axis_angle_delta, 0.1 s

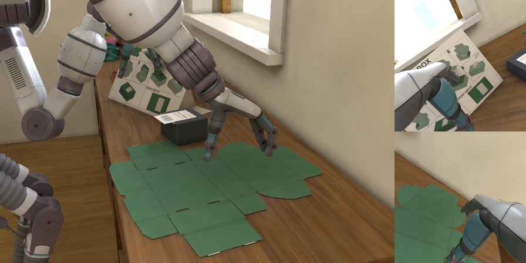R 495 -696 119, 1 0 -100, 98 -22 1, 119, tips 21 -14 151, 30 130 154, 6 130 155. L 508 -26 160, 0 0 -100, -100 0 0, 119, tips 21 14 152, 30 -130 154, 6 -130 154. Base. Camera -6 -1443 535, 43 82 -38, 88 -47 -1

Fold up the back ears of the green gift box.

right position: -0.1 0.6 -0.9; rotation: 0.00 0.00 1.00 0.7; thumb: 0.0 0.1 0.0; index: 0.0 -0.1 0.1; middle: 0.0 -0.1 0.0
